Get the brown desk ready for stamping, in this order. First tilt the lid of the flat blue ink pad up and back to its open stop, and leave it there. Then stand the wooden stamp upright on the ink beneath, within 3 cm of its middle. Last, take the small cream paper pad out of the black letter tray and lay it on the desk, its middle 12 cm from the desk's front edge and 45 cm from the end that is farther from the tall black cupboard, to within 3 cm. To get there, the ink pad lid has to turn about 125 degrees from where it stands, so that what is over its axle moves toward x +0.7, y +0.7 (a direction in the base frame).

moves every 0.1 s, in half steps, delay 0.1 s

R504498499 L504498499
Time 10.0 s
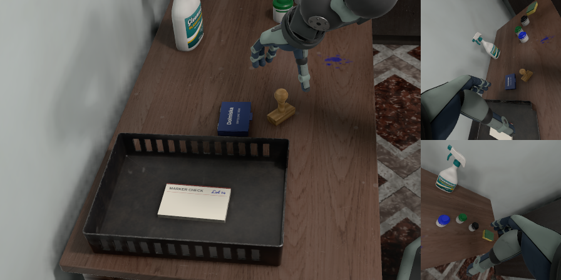C543 R573623562499600501442499581080t513490603i518589604m503590605r489590602e654578525 L520644450500600501558500419081t513510603i518411604m503410605r489410602e580568455

L501510508502500502500t500497501i500503501m500504500r500504500
L496528521505498505500t500493501i500507501m500507500r500507500
L489550537510496510500t500490501i500510501m500510500r500510500
L485568548515494513500t500489500i500511500m500511500r500511500
L484578554517494513500t500489500i500510500m500511500r500511500
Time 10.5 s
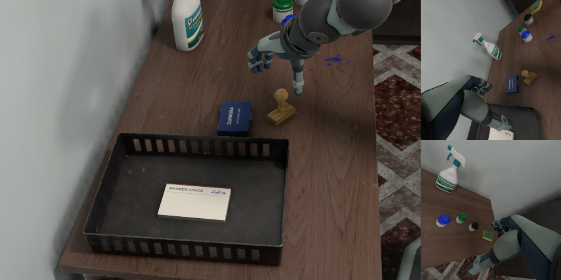C543 R573623562499600501442499581080t513490603i518589604m503590605r489590602e654578525 L518652456495600506559508420071t513502605i518420606m503419605r490418602e577570456

L484580556517494513500t500489500i500510500m500511500r500511500
L484580556517494515500t500495500i500503500m500502500r500506500e435546512
L484580556517494515500t501482498i500510499m500505499r500505500
L484580556517494515500t500498500i500501500m500502500r500501500
L486578554515492513500t500497500i500502500m500502500r500502500
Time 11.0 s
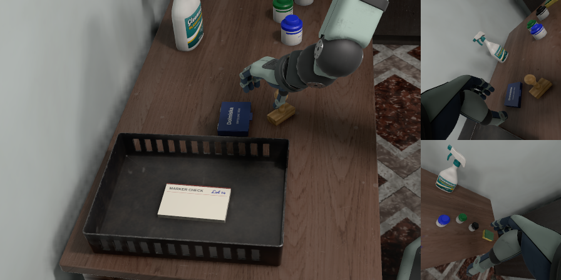C543 R573623562499600501442499581080t513490603i518589604m503590605r489590602e654578525 L513674472483596521561527426042t513486604i518433605m503429605r490431602e562581459

L488566545512494512500t499505500i500499500m500502500
L492548534510496510500m500502500
L496526521507498507500t500502500r500501500
hold
hold
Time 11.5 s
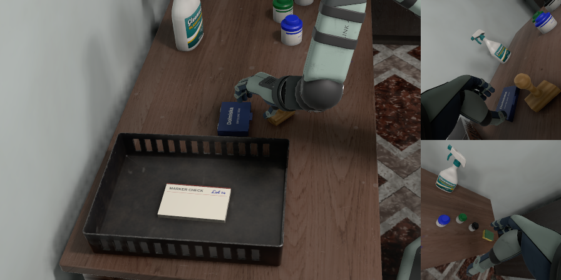C543 R573623562499600501442499581080t513490603i518589604m503590605r489590602e654578525 L509688482474592529562539431044t512489604i518433605m503432605r490432602e549594458

L504498499
hold
L500504502
L494520513502500502500
L491538526505502503500
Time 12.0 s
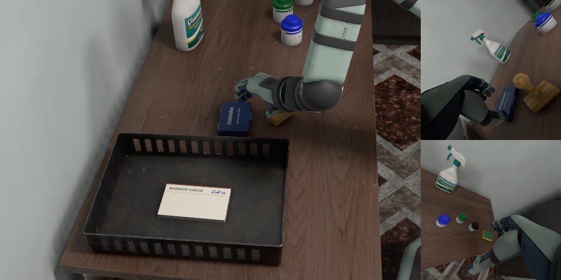C543 R573623562499600501442499581080t513490603i518589604m503590605r489590602e654578525 L509689483474592529561539431044t513489604i518433605m503433605r490432602e548595458

L490546532505502505500
L490544532505502505500
L491534528
L493522526
L492510522e503512524
